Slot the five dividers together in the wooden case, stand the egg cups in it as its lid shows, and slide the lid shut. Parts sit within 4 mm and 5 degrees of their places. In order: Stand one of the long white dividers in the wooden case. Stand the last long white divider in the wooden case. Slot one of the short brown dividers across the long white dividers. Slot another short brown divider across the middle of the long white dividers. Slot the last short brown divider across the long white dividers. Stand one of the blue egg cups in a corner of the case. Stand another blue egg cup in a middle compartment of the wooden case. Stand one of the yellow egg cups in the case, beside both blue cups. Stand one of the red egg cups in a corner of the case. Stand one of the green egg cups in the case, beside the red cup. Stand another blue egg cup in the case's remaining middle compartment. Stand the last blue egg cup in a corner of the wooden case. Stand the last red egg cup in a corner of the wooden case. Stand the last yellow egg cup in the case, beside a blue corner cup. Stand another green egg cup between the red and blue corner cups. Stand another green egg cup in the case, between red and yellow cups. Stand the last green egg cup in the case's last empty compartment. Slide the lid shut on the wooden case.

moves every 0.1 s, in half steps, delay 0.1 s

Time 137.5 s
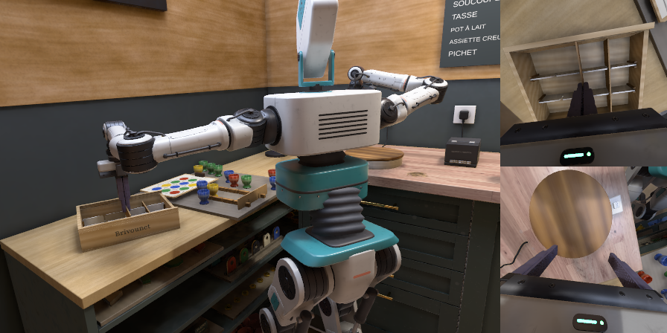C514 R613559613500600500408500461128e673511572 L392595510499600500588501548002e431533446

L499542498
L499542498
L499544498
hold
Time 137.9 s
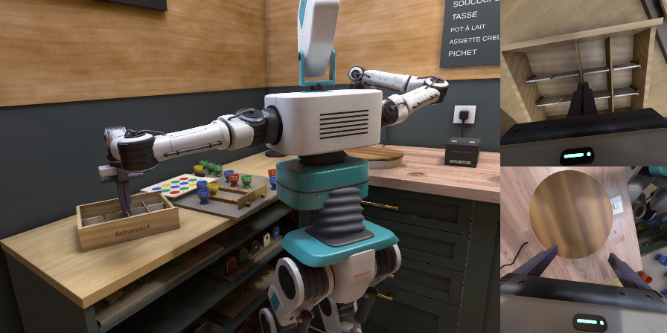C514 R614559613500600500408500461128e673511572 L392600509499600500588501548002e431533446

hold
hold
L498508501502500499512
L498502501
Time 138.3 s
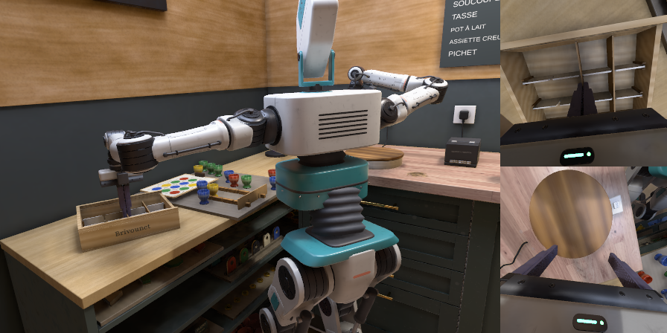C514 R613559613500600500408500461128e673511572 L392601510499600500588501548002e431533446

hold
L500500500
L500500500
hold
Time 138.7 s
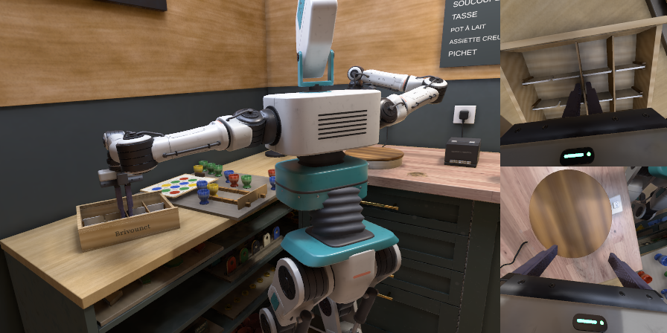C514 R613559613500600500408500461128e673511572 L392602510500600500588500548014e431533446

hold
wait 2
L500480500
L501456502500500500512
L508432506
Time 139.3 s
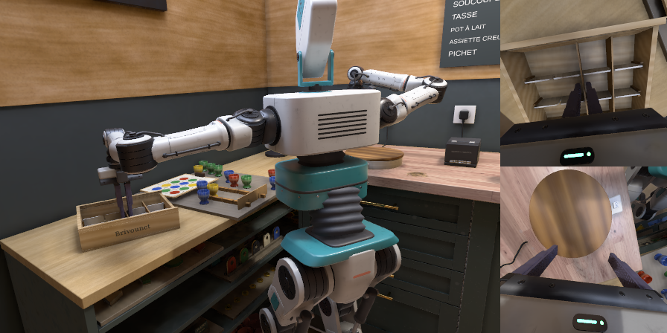C514 R613559613500600500408500461128e673511572 L392598510500600500588500548014e431533445

L519418513500504500500
L541434528500516500500
L563460541500526500500
L577478553497532500500e488494523
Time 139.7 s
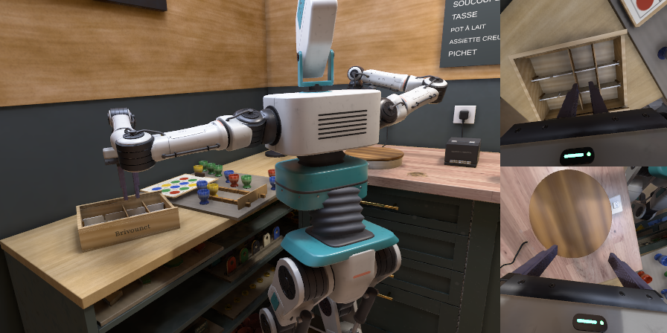C514 R613559613500600500408500461128e673511572 L399583514500600501591500541026e430532447

L586486556499534498500
L590490555499534498500
L593494553500532500500
L595496549502530499500
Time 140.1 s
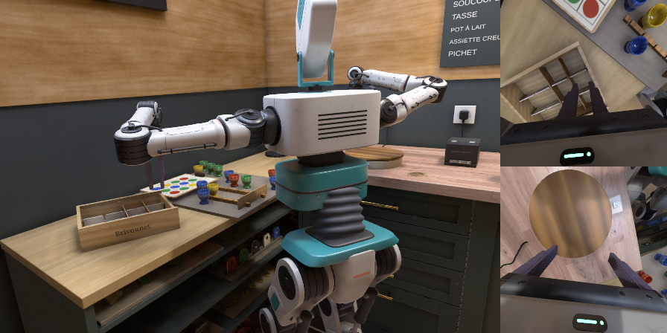C514 R613559613500600500408500461128e673511573 L418580526499600500599501516026e427529453

L597498545500530497500
L598500540500530497500
L600500539500530497500
L602502535502528499500e487466560
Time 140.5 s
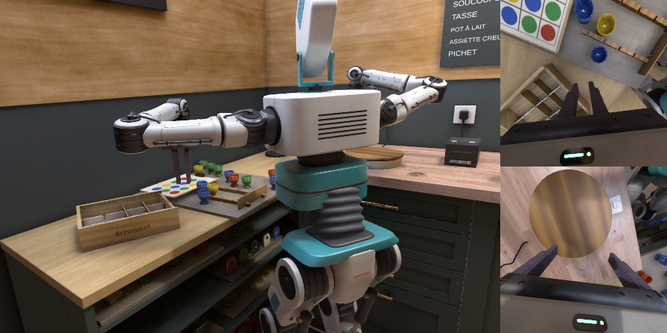C514 R613559613500600500408500461128e673511572 L440580536499600500600501493026e424524462

L602504532502526499500e490462566
L602504529500526497500e493460576
L604506528500526497500
L604508525500526497500
